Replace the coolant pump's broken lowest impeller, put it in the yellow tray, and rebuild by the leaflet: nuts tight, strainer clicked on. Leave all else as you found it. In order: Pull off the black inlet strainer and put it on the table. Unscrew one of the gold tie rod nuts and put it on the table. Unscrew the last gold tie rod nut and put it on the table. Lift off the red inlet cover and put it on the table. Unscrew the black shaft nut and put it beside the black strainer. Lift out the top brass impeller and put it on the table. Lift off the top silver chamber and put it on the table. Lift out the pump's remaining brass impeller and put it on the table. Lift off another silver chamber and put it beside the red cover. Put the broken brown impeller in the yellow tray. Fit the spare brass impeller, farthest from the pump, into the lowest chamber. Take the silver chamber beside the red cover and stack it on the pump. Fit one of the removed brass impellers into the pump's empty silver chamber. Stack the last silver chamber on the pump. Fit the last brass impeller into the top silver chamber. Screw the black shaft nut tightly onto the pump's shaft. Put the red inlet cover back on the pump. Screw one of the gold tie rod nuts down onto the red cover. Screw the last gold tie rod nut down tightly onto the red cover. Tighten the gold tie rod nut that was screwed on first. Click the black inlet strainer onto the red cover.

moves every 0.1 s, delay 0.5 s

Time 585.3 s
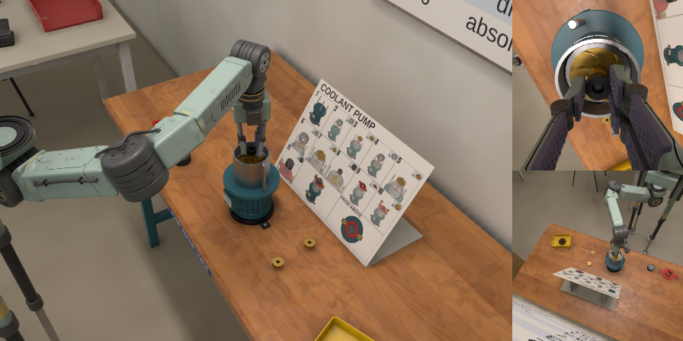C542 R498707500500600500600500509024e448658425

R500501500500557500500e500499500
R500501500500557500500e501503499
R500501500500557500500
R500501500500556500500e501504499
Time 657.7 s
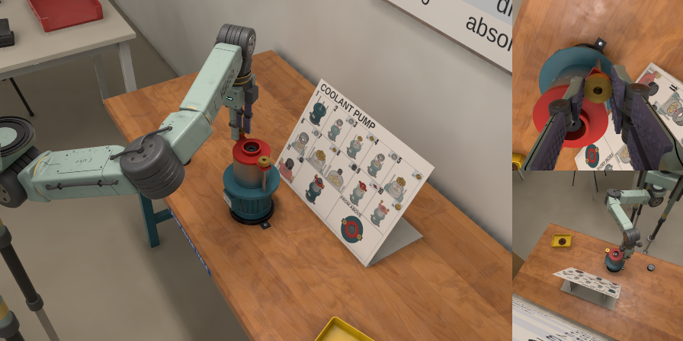C542 R490705514500600500555500583026e453663433

R500500500500559500500e501501500
R500500500500558500500
R500500500500559500500e501501501
R500500500500559500500
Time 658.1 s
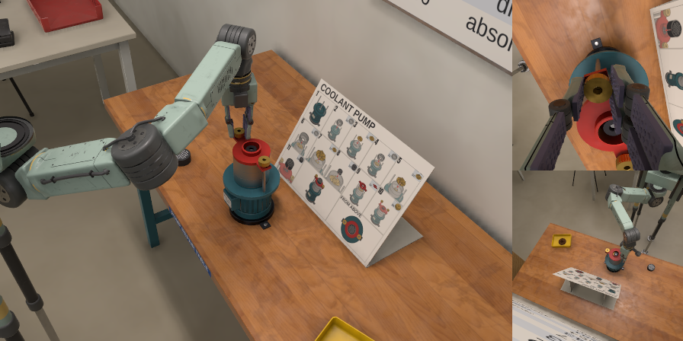C542 R490705514500600500600500509026e451658433

R500500500500559500500e501502500
R500500500500558500500e501503500
R500500500500558500500e500500501
R500500500500558500500e500500500
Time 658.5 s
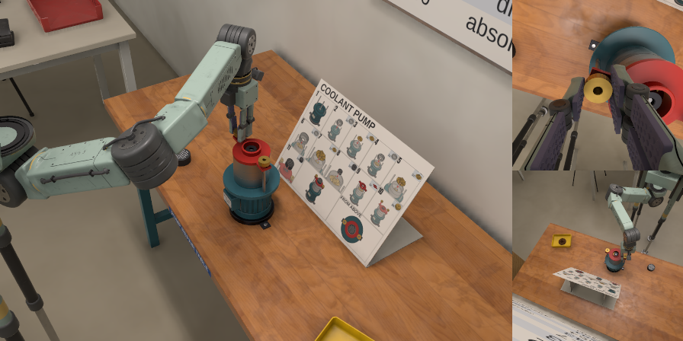C542 R490705514500600500570500428026e450657433

R500500500500558500500e499497501
R500500500500558500500e501501501
R500500500500558500500
R500500500500554500500
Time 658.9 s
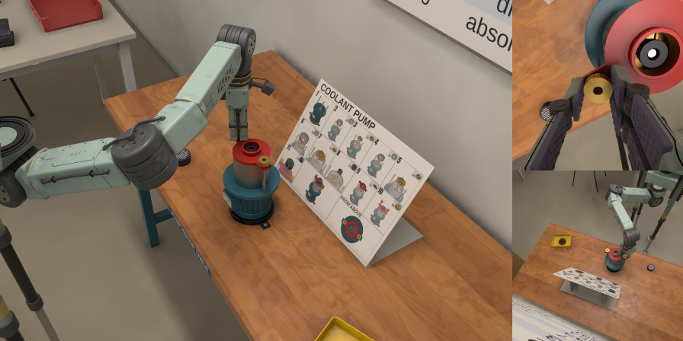C542 R490705514500600500487500401026e451657433

R500500500500534500500
hold
hold
R500500500500500500500
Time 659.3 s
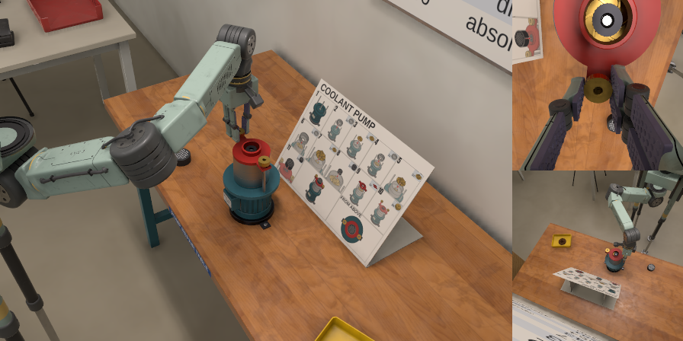C542 R490705514500600500414500448026e451657433

R500500500500500500510
R500500500500499500507
R500499500500495500500
R500499500500475500500e505510500
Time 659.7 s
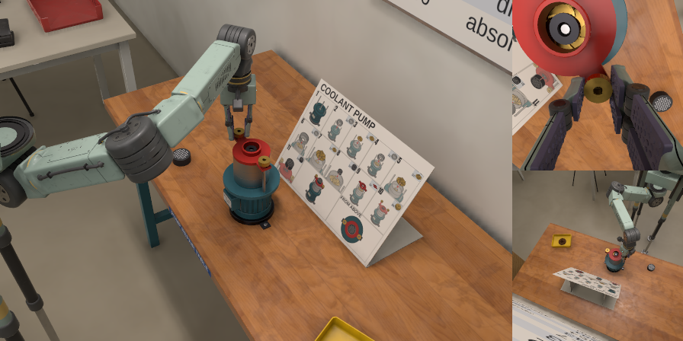C542 R490705514500600500400500497026e449654433

R500500500500454500500
R500501500500446500500
R500501500500443500500
R500500500500443500500
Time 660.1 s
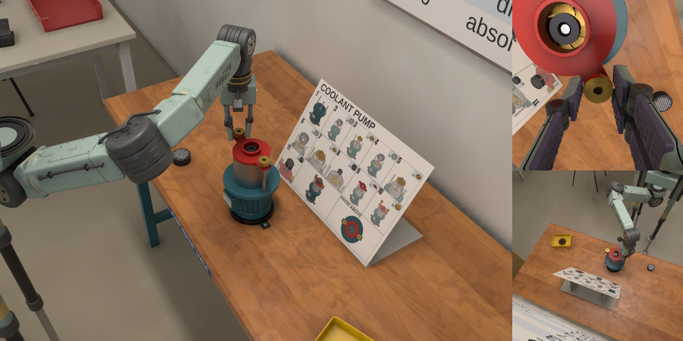C542 R490705514500600500400500497034e449654433

R500500500500444500500
R500500500500443500500
R500500500500443500500
R500501500500443500500
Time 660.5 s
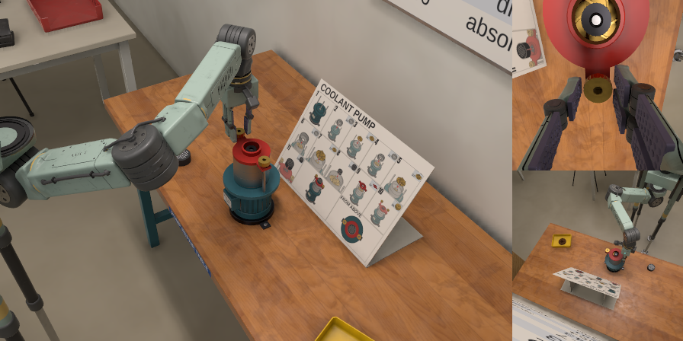C542 R490705514500600500418500443033e451659433

R500500500500443500500e500500500
R500500501500444500500
R500500500500444500500e500498501
R500501500500444500500e498495499
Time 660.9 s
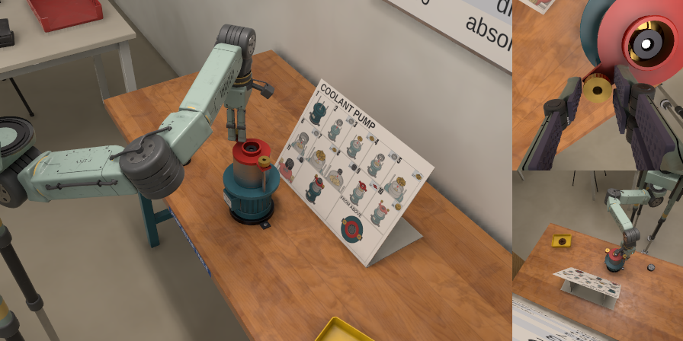C542 R490705514500600500491500400033e454664433

R500500500500444500500
R499499500500444500500e501503500
R500500500500444500500e499498499
R500500500500443500500
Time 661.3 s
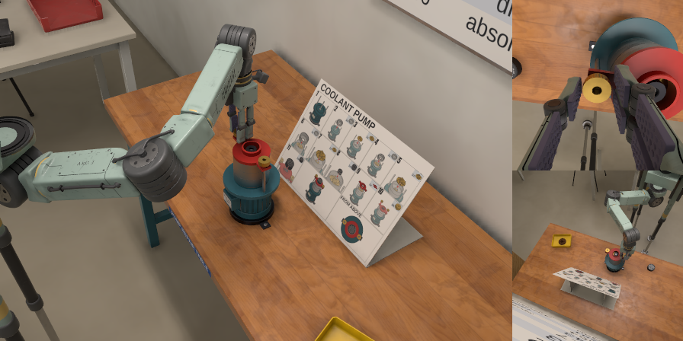C542 R490705514500600500571500430033e454667434

R500500500500444500500e500500500
R500500500500443500500e499497500
R500500500500443500500
R500500500500444500500e501502501
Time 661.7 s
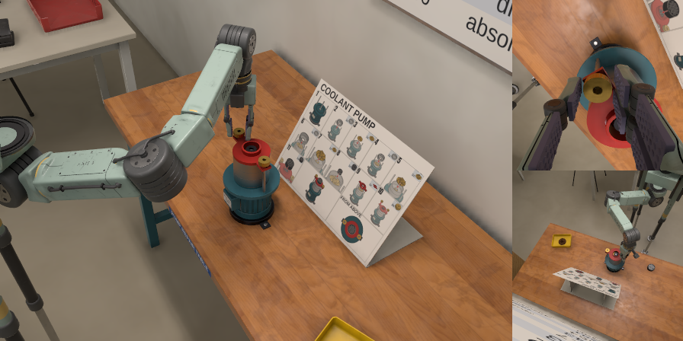C542 R490705514500600500600500508033e454666434

R500500500500444500500e499496500
R500500500500443500500
R500500500500444501500
R500501500500442501500e500500500
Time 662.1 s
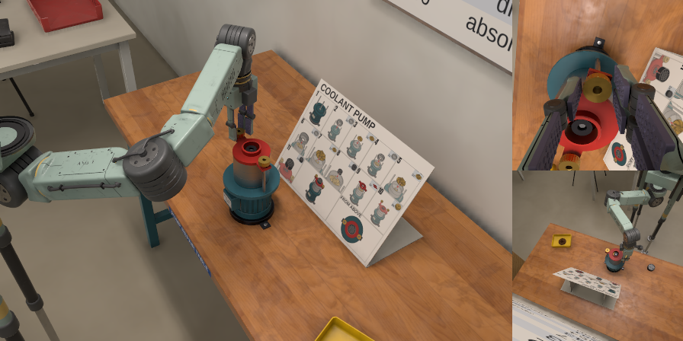C542 R490705514500600500558500582033e454666434

R500500500500448500484e497493498
R500499500500467499500
R500500500500488500500
hold
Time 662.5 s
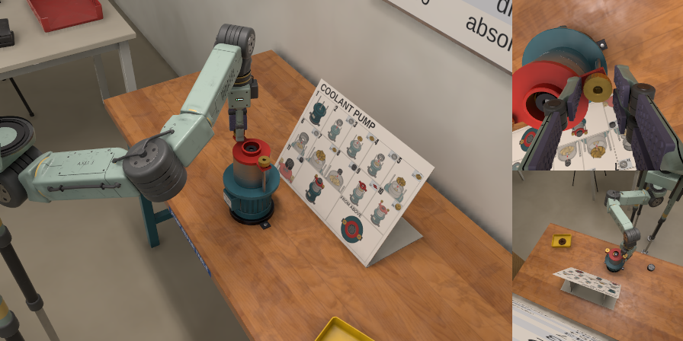C542 R490705514500600500477500597033e455667434

hold
hold
hold
hold
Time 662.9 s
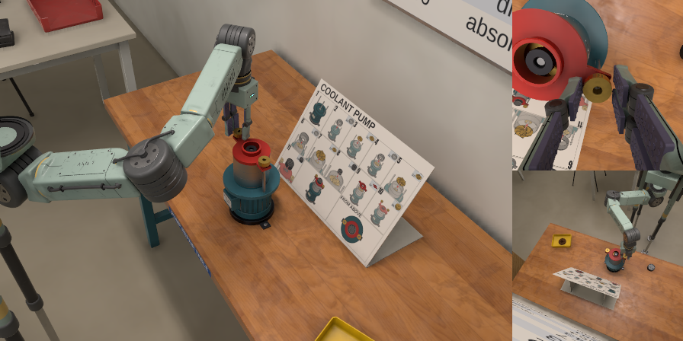C542 R490705514500600500418500558029e454667434

hold
hold
R500500500500523500500
R500500500500547500500
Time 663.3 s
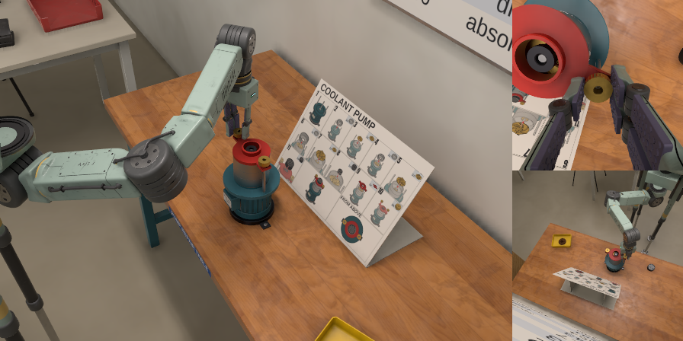C542 R490705514500600500417500556026e455667434

R500501500500554500500
R500501500500554500500
R500501500500555500500
R500501500500554500500
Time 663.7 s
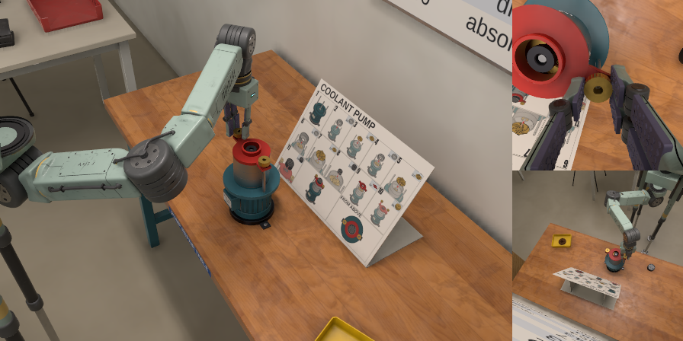C542 R490705514500600500417500556026e455667434

R500501500500555500500e493483500
R500501500500555500500e496491500
R500501500500555500500e499499500
R500501500500555500500e500499501
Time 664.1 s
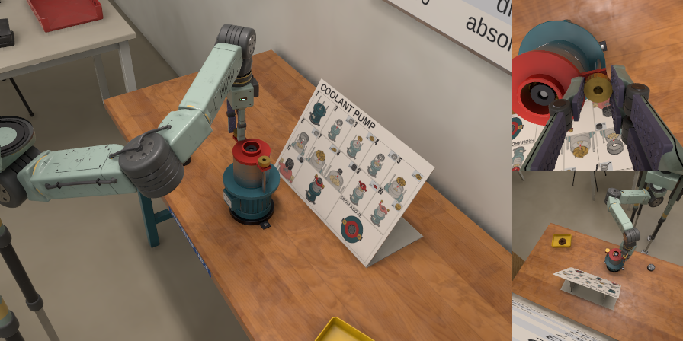C542 R490705513500600500479500598026e453662433

R500501500500554500500e502502501
R501501500500554500500
R501501500499554500500e500499501
R501501500499554500500e501502501
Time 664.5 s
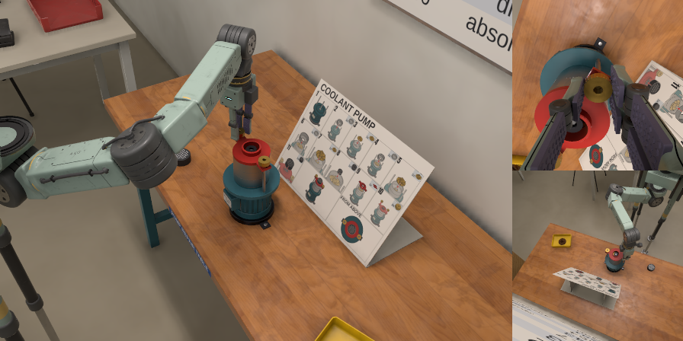C542 R490705513500600500558500582026e451657433

R501501500500554500500e499499500
R501501500500554500500e501502500
R501501500500555500500
R500501500500555500500e501502500
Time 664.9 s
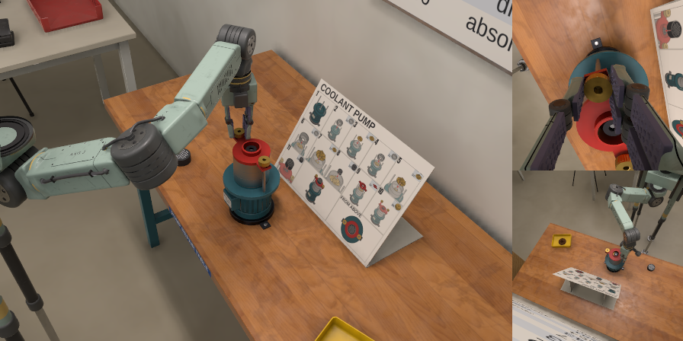C542 R490705514500600500599500511026e450657433

R500501500500555500500e501502500
R500501500500554500500e501502500
R500501499500555500500e501502500
R500501499500554500500e499499499
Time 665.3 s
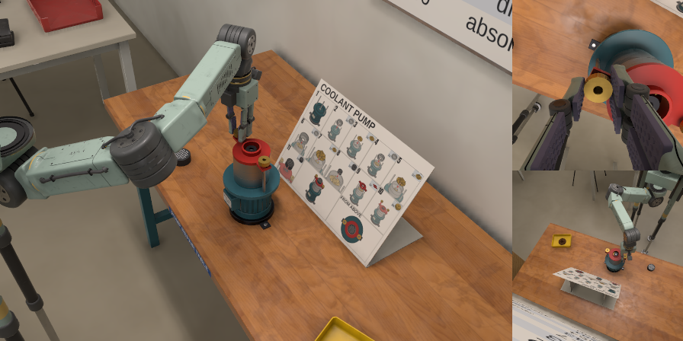C542 R490705514500600500576500435026e451657433

R500501499500554500500e501502500
R500501500500552500500
R500501500500545500500e499496501
R500501500500534500500e503505500
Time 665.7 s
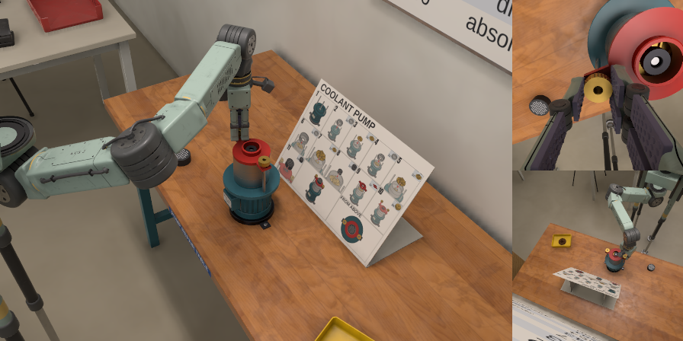C542 R490705514500600500502500400026e451657433

R500501500500531500500
R500501500500528500500e499499500
R500501500500518500500
hold
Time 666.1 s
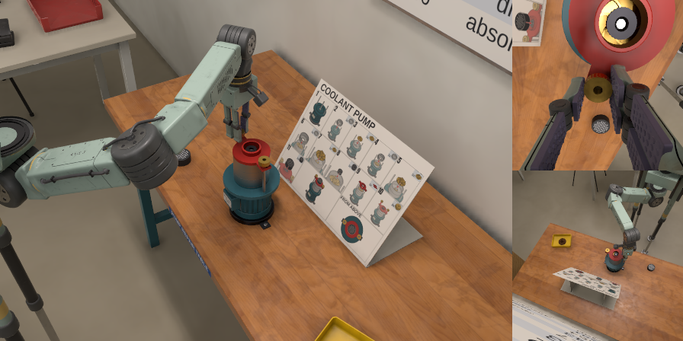C542 R490705514500600500428500431026e450657433

hold
R500501500500501500511
hold
R500500500
